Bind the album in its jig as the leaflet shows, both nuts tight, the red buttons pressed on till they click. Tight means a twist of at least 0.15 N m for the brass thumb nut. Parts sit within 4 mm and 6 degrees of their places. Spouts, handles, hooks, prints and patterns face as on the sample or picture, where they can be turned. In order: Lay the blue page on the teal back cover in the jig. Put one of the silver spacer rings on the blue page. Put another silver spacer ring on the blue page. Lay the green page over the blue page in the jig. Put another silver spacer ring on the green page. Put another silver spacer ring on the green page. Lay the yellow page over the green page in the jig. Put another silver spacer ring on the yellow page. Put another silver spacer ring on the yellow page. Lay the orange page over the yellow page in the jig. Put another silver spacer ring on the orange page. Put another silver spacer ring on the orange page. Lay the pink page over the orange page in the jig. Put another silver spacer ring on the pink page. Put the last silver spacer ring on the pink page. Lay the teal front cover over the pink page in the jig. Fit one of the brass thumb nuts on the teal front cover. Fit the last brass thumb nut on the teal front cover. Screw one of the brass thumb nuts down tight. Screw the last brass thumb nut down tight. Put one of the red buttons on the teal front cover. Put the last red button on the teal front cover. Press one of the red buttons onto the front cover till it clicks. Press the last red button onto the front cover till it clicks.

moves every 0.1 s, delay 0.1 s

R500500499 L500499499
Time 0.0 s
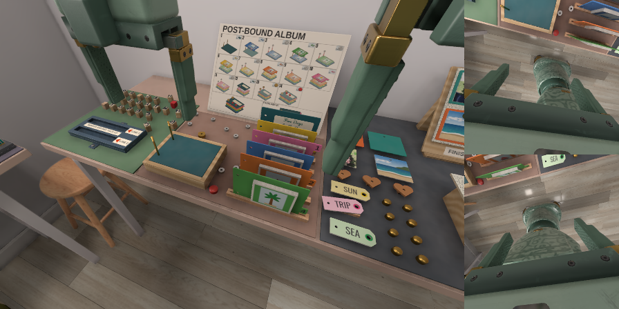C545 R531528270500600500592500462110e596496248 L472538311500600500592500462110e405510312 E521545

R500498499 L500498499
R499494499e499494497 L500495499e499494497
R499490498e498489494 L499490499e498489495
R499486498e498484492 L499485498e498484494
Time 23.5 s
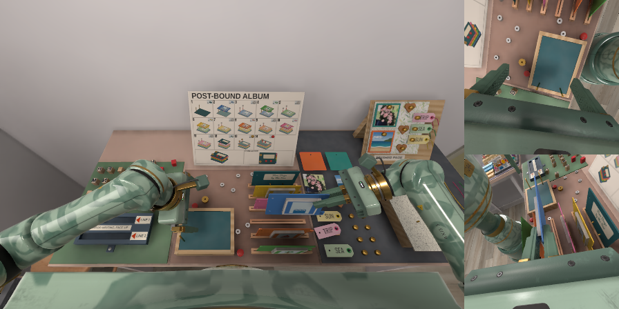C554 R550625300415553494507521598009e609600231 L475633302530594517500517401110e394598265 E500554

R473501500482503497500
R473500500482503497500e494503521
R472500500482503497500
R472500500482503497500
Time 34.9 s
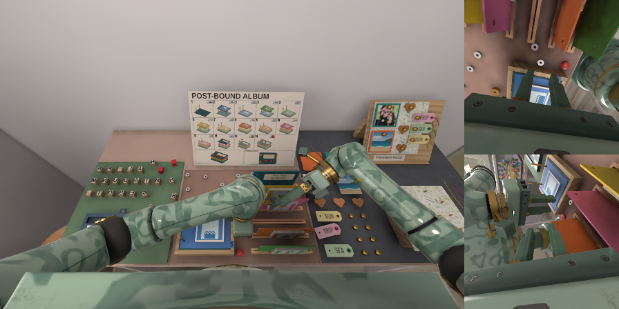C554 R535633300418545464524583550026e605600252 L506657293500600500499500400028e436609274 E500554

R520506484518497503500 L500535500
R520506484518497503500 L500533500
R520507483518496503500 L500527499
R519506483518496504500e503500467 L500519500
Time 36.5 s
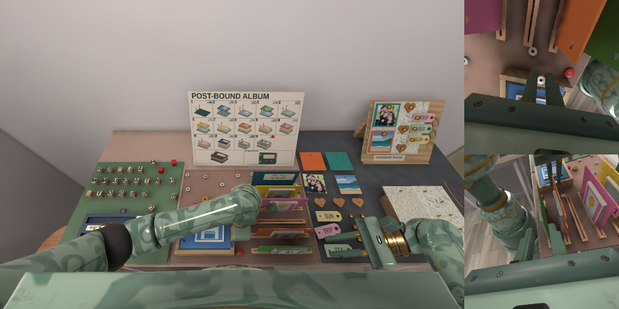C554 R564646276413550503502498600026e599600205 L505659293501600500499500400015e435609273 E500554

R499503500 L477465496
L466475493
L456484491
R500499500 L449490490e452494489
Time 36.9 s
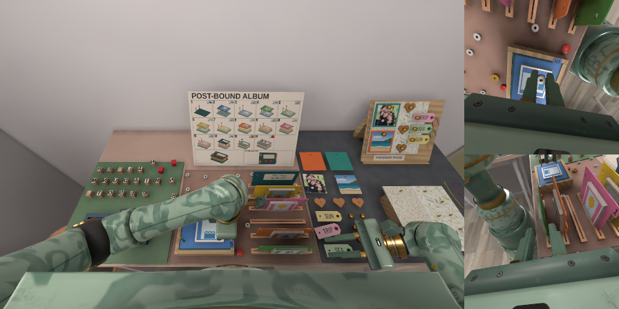C554 R564647276413549503502496600026e598601205 L491647291501600501499501400015e422607273 E500554

L446492489e450492483
L447493488
L454494490
L463495492
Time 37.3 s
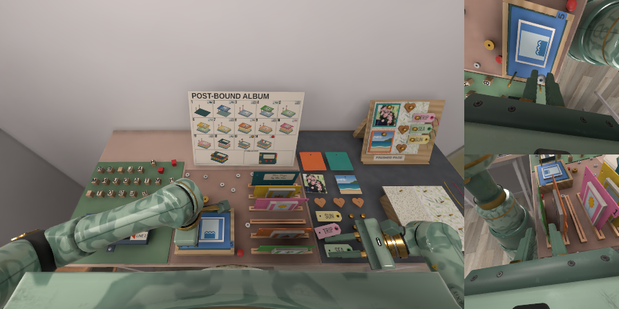C554 R564646276413550503502496600026e599601205 L472645287501600501499501400015e406604268 E500554

L478498495
L491499498
L497500500
hold
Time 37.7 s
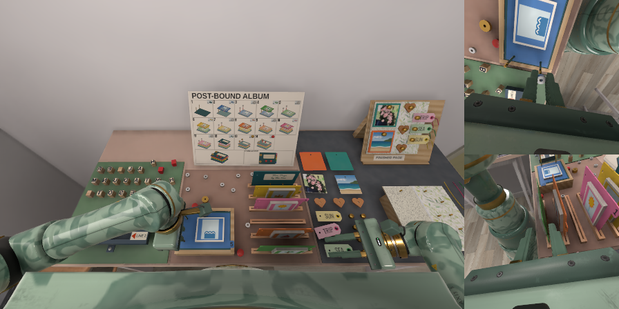C554 R564646276413550503502496600026e598601205 L464644286500600500499500400015e395600264 E500554

hold
hold
R496502500 L500502500
R491505500 L499506500
R483510500e484510499 L498509499
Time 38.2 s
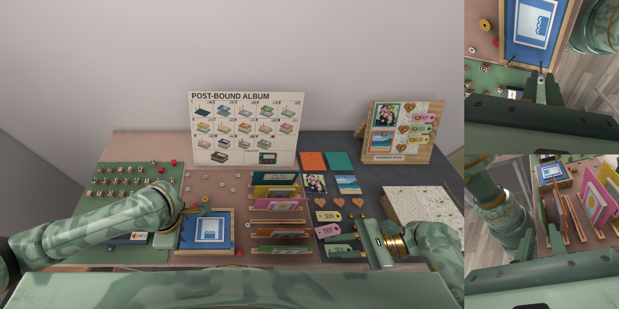C554 R563647276413550503502496600026e597602205 L463645286500600500499500400015e395600263 E500554

R475514500 L498511499
R471516500 L498510500
R473515501 L499508500
R482510501 L500505500
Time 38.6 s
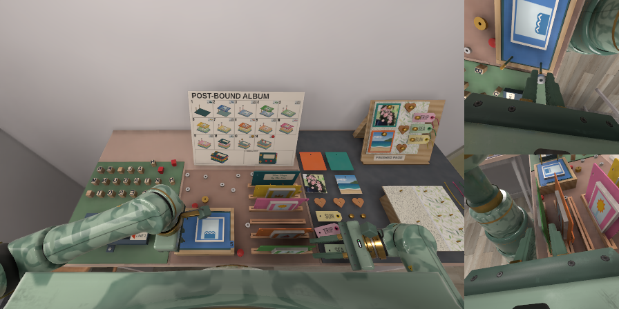C554 R554652276413549503502496600026e590606205 L463648286500600500499500400015e395601261 E500554

R492505500
R497502499
L501500500
hold
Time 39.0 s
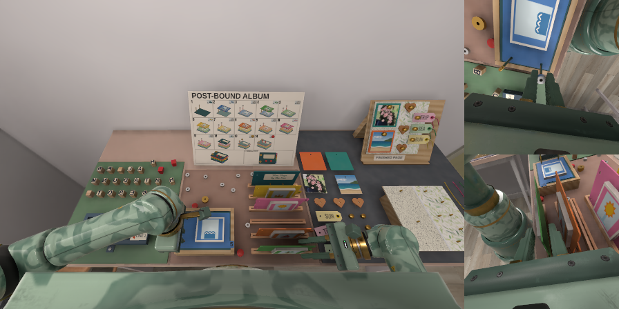C554 R548655277413550503502496600026e586607206 L463650286500600500499500400015e395601260 E500554

R500499500500500500474
hold
hold
hold
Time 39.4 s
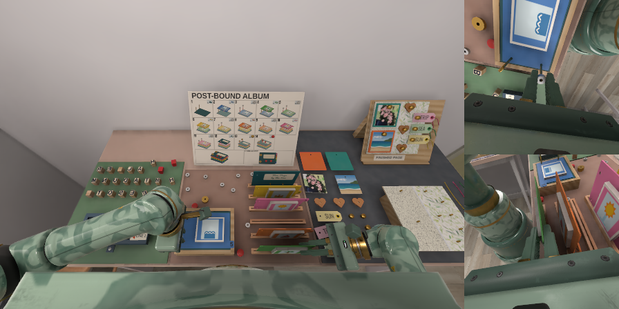C554 R548655276413550503502496600009e586607206 L463650286500600500499500400015e395601260 E500554

hold
hold
R501496500 L500519500
R501491500 L500537499
R503480500e506494495 L499536499
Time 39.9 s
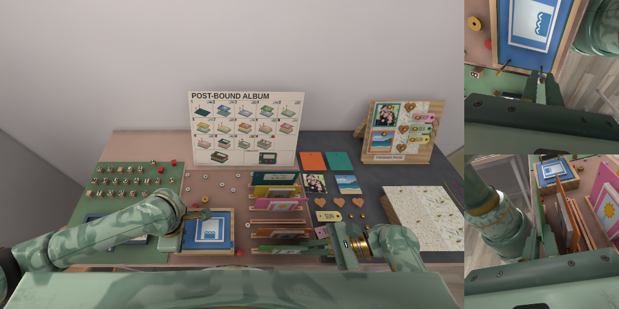C554 R548654276413550503502497600009e587607205 L463656286500600500499500400015e396602259 E500554

R506468500e513490493 L499525499
R510458500500500500500e523485493 L500513499
R515453500500500500500e529482495 L500505499500500500510
R519454500
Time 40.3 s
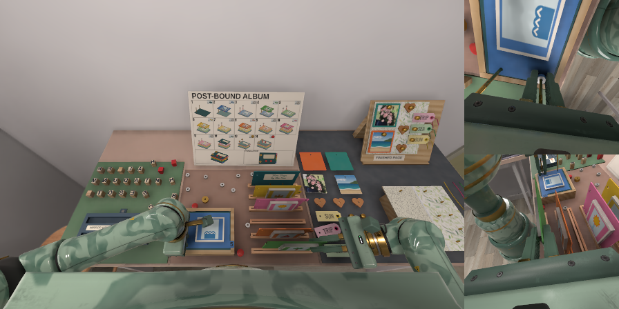C554 R552640277414551504502496600009e593603203 L463665286500600500499500400015e397604256 E500554

R521460500
R518473500 L500499500
R512485500
R506494500
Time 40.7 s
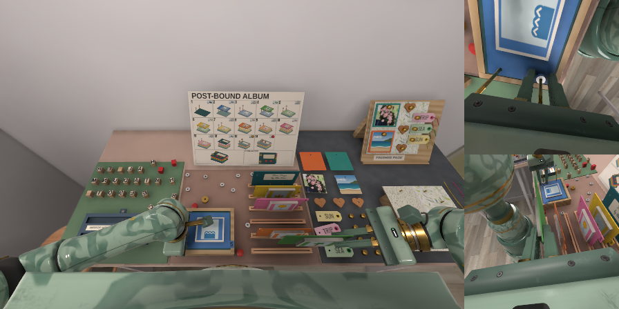C554 R560625276414550504502496600009e605594202 L463665286500600500499500400025e397604256 E500554

hold
hold
R500500502498501500500 L500492500
R499500503495502500500 L500482500
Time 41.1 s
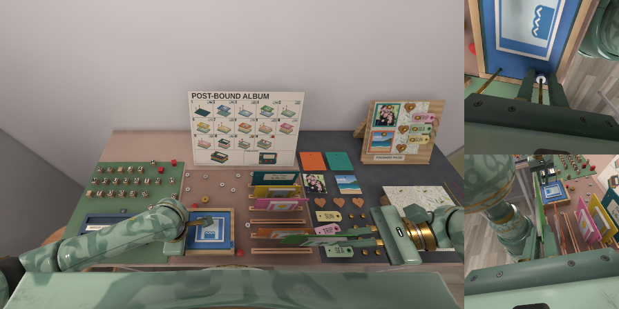C554 R561624276414550504502497600009e606593202 L463665286500600500499500400025e397604256 E500554

R498499506490504501500 L500468500
R497499509486506501500 L500456501e496494510
R497499510484507501500 L500450502
R497499510483507501500e509498515 L500450503500500500503
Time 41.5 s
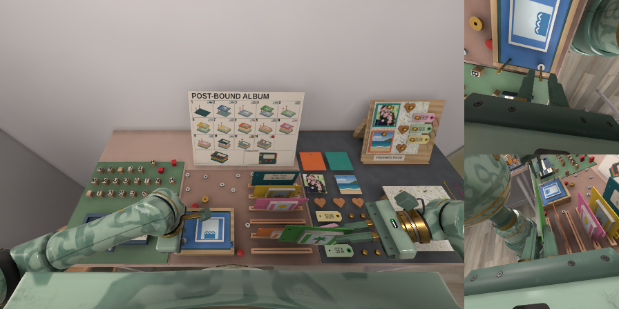C554 R560624279413549501509513599009e609592206 L463649286500600500499500400025e395602259 E500554

R497499510483507501500 L499459508
R497499511483507501500 L497471515
R497499511482508501500 L496489525
R496498510483508501500 L495506534e506501506
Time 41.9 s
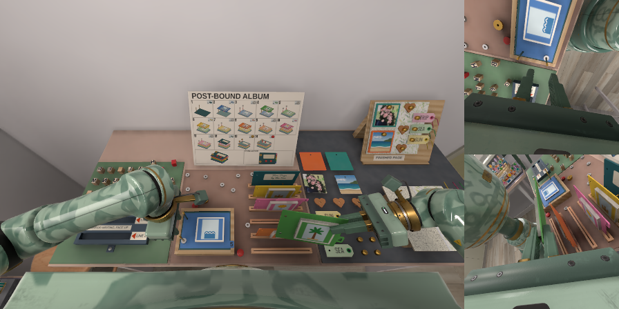C554 R558624285412547497520542588009e615590214 L462634293500600500499500400028e394595271 E500554

R496499510483507501500 L494518541e511509500
R497499510483507501500 L494525545e514511499
R497498511483507501500 L493528547e517510502
R497498510483507501500 L493528547e519508506
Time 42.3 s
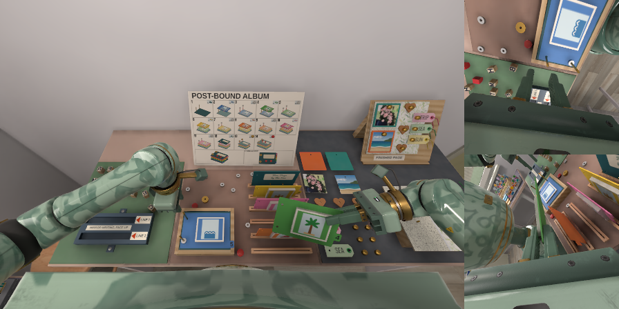C554 R557623289410544495527564572009e618589221 L460644312500600499499499400028e400599272 E500554

R497499510483507501500 L493528547e520507509
R496499511483507501500 L493527547
R496499511483507501500 L493528547
R497498511483507501500 L494528547
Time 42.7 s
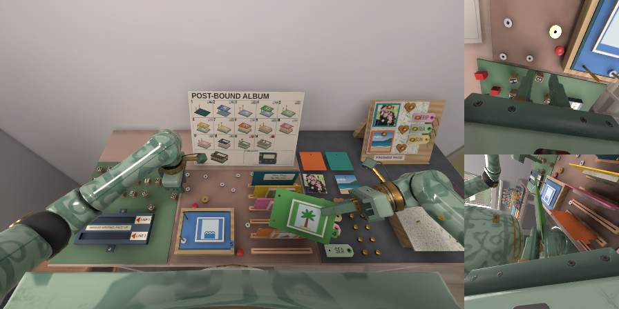C554 R555623294409541494532581549009e620587228 L457656332500600499499499400028e410600278 E500554

R497498511483507501500 L494526543
R497498511483507501500 L494522538
R496499510483507501500 L496514527
R496499510483507501500 L498507515
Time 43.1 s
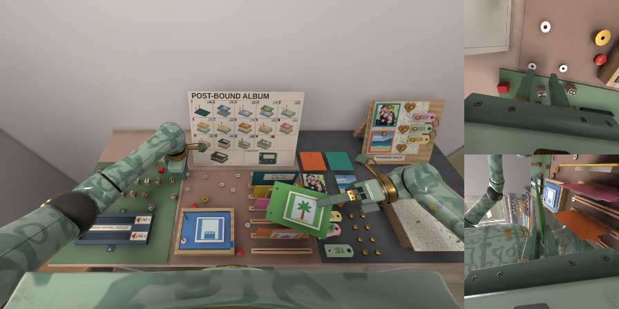C554 R554622298408537493534590526009e621587232 L456665347500600499499499400028e418598284 E500554

R497498509485506501500 L499503506
R498498507488505500500
R499499505493504500500
R499500502497502500500
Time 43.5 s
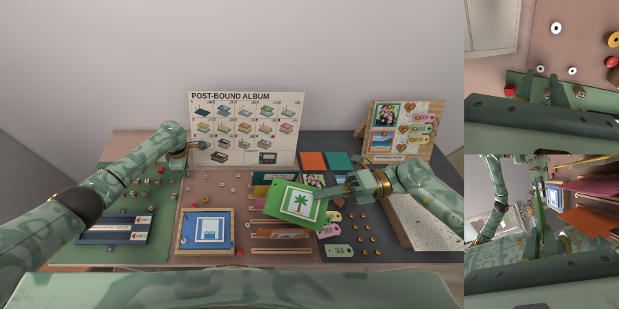C554 R553622302406535493535594504009e621587237 L456666349500600500499500400028e421597287 E500554

hold
hold
hold
R493501499500498500500 L500505500
R483504499500495500500 L501510501
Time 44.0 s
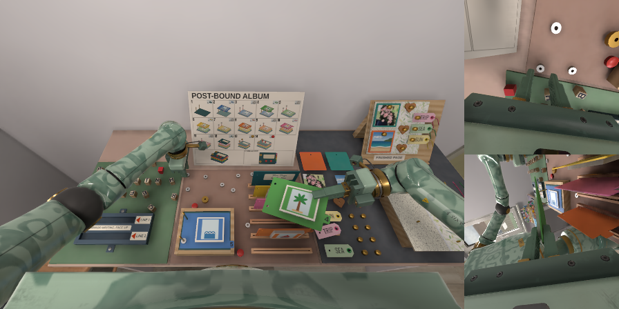C554 R553622303406535494534594503009e621587237 L456666349500600500499500400028e421597287 E500554

R469508499500491501500 L501515502
R458512498500488500500 L501517502
R451513498500486500500e469525528 L500513501
R449513498500486500500e464524530 L500506500500500500472
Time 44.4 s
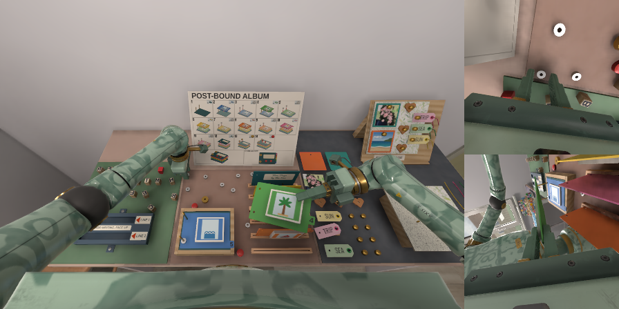C554 R541626302408534482533594506009e614593245 L456672350500600500499500400028e424597288 E500554

R449514497500486500500e462520531 L500502499
R451514497501486500500e461516530
R458511498501488499500
R468508499500491499500
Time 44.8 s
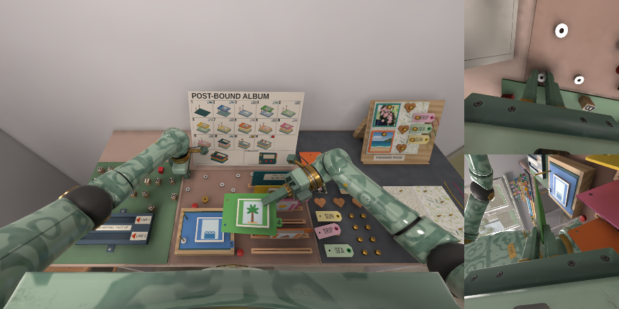C554 R516633302415534460530594515009e595603261 L456674350500600500499500400014e425597288 E500554

R483505499500495500500 L500499500
R494502499 L500496499
R499500500 L500483498
L501470494
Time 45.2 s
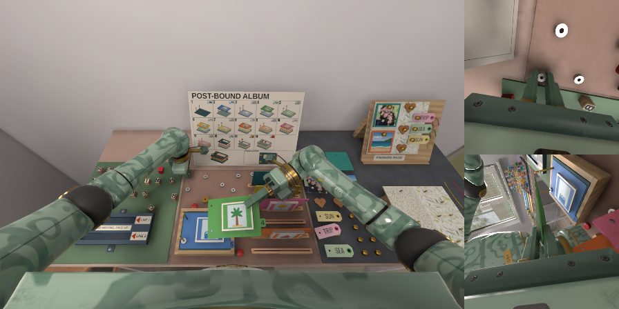C554 R509635302418534455530594517009e590604264 L456673350500600500499500400014e423598287 E500554

L503465486
L504466477
L505471466
L507476456
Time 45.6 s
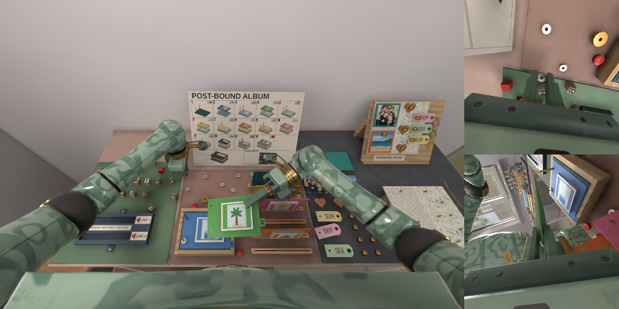C554 R509635302418534455530594516009e590604264 L457658343500600501499501400014e414599281 E500554

L509480450
L509482448
L509483447
L509484448
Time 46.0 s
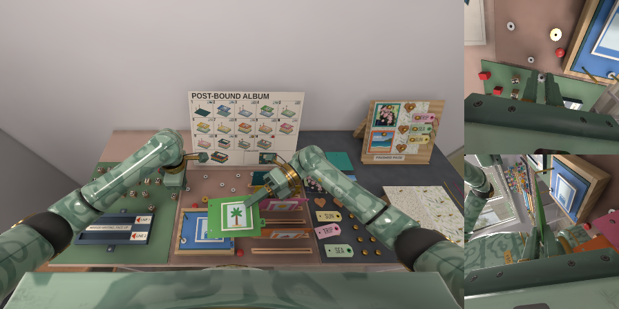C554 R509635302418534455530594516009e590604265 L460650325500600501499501400014e407601274 E500554

L508486456
L506489466e493501491
L503493479
L501497490
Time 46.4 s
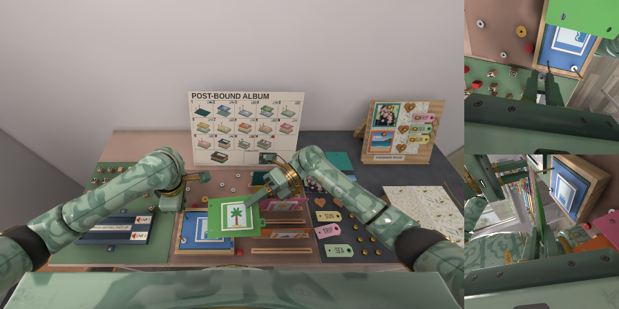C554 R509635302418534455530594516009e590604265 L463644306500600501499501400014e401601269 E500554

hold
hold
hold
L500503500
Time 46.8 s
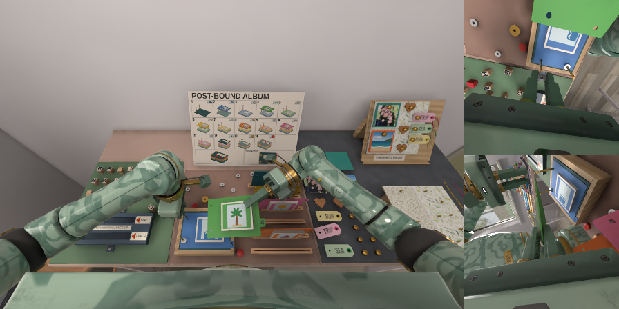C554 R509635302418534455530594516009e591604264 L463643303500600500499500400014e400601268 E500554

L500506500
L499510499
L499512499
L499510500
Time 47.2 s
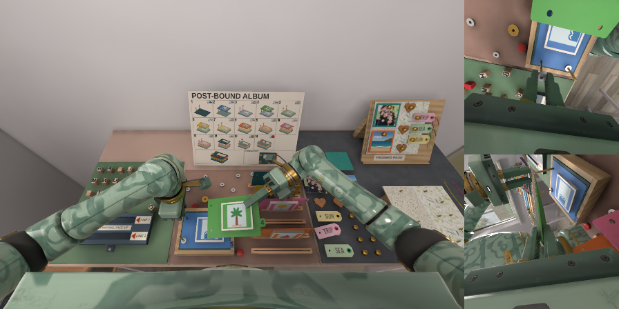C554 R509635302418534455530594516009e591604264 L462647303500600500499500400014e401602267 E500554

L500507500
L500504499
hold
L500500500
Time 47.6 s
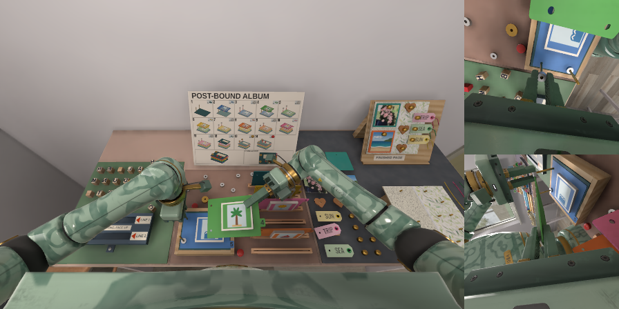C554 R509635302418534455530594516009e591604264 L462650303500600500499500400014e401603265 E500554

hold
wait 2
L500518499
L500536499
L500536499
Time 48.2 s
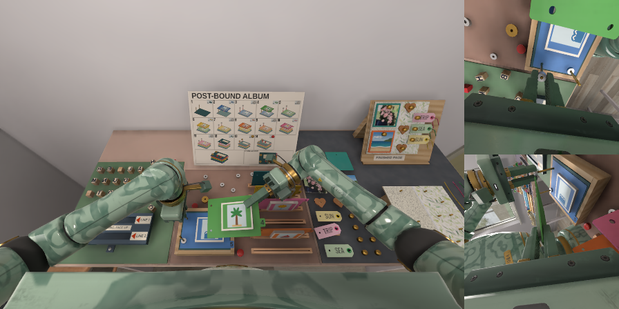C554 R509635302418534455530594516009e591604264 L462653303500600500499500400014e402604264 E500554

L500526500
L500514499
L500505500500500500511
hold
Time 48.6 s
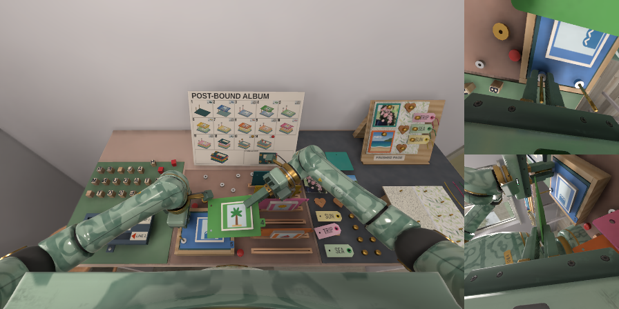C554 R509635302418534455530594516009e591604264 L462665303500600500499500400014e404606260 E500554

hold
hold
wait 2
L499492499
L500482499e497498500
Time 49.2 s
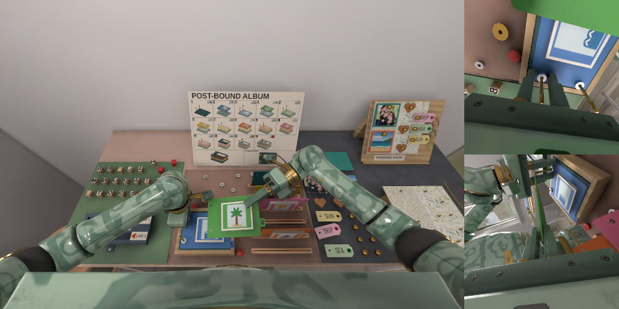C554 R509635302418534455530594516009e591604265 L462665304500600500499500400025e404606261 E500554

L501467500501500499500e495496504
L501456500501500498500
L502451500502500496500
L507453498503500494540
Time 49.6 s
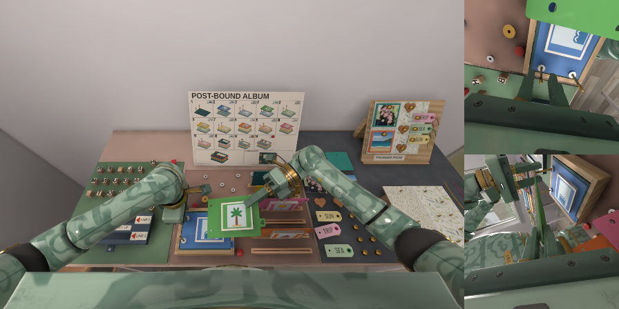C554 R509635302418534455530594516009e590604265 L462652303502600501499501400025e401604263 E500554

L517462495505500492540
L528472493506500490540e507503502
L540482491506500490529e520513497
L548491488506500490500
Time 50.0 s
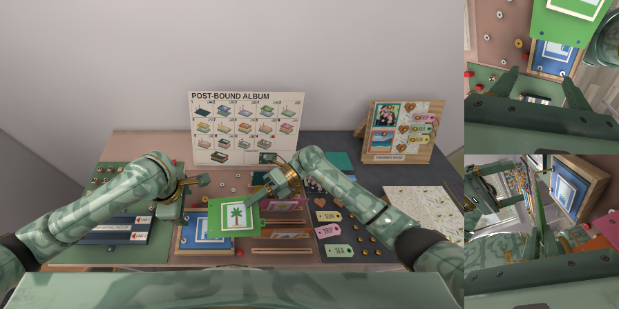C554 R509635302418534455530594516009e591604265 L469635301514599508500508400080e400602266 E500554

L548496488505500490500
L542498490505500491500
L528499493503500494500
L514499496502500497500
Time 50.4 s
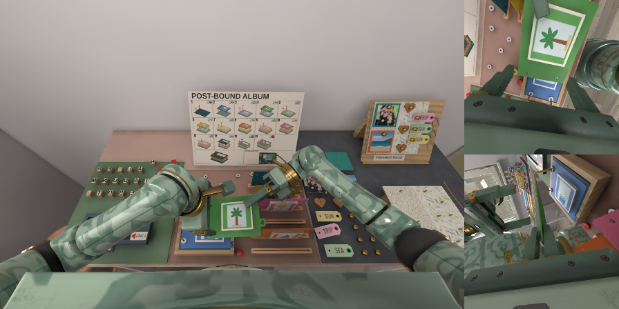C554 R509635302418534455530594516009e590604265 L489633297527595516501516401094e412609263 E500554

L505499498
hold
hold
L501504500
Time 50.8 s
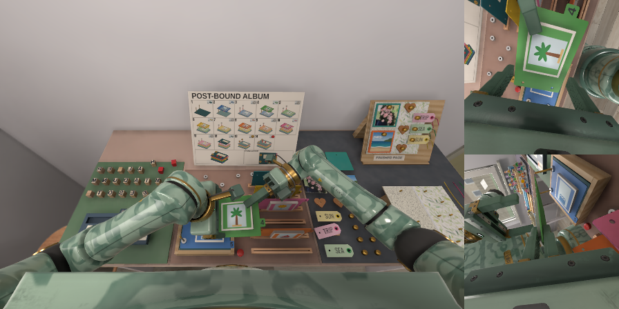C554 R509635302418534455530594516009e590604265 L493632295530594517502517402094e414610262 E500554

L503509501
L505514501500500499500
L506516502
L505514502e502503493
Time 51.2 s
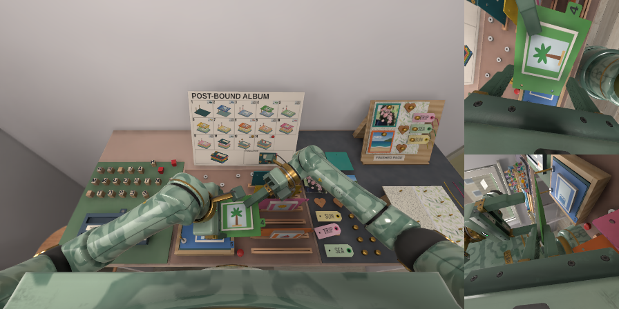C554 R509635302418534455530594516009e590604264 L494636296530594517502517402094e414610261 E500554

L503509501500500499500e502503494
hold
L500501500
L500500500501500500466
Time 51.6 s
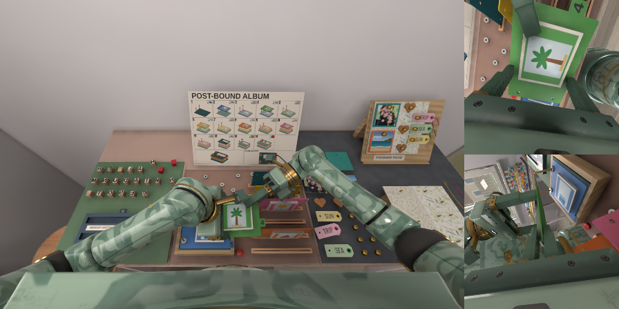C554 R509635302418534455530594516009e590604265 L495640297531593517502517402094e415611259 E500554

hold
hold
hold
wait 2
R500500499500500500517
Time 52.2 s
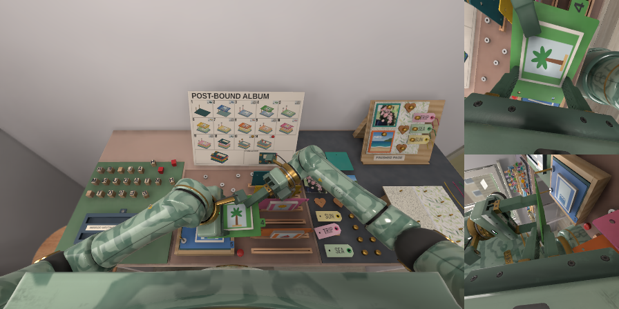C554 R509635302418534455530594516009e590604264 L495640297531593518502518402075e415611259 E500554

hold
hold
R500499500
R505497503
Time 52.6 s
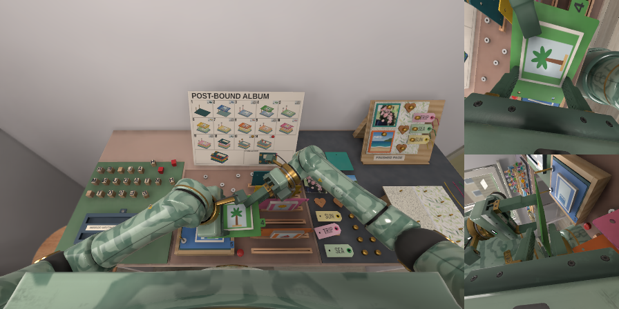C554 R509635302418534455530594516026e591604264 L495641297531593518502518402075e415611259 E500554

R514494508
R524490513
R531487518
R528488516 L497500499499500502500
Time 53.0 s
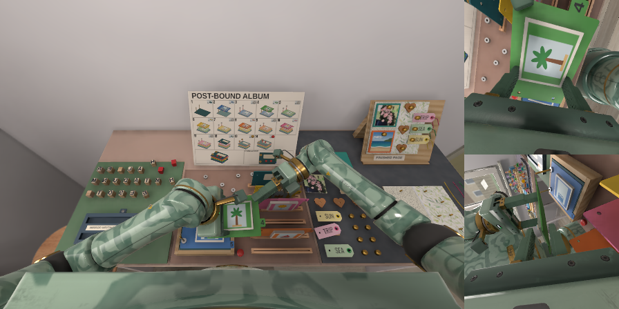C554 R517631306417534455530594516026e594602266 L495640297531593518502518402075e415611259 E500554

R517492510 L491502498497500505500
R507496504 L483505498494500509500
R502499501 L474508497492500513500
L471509496491500515500
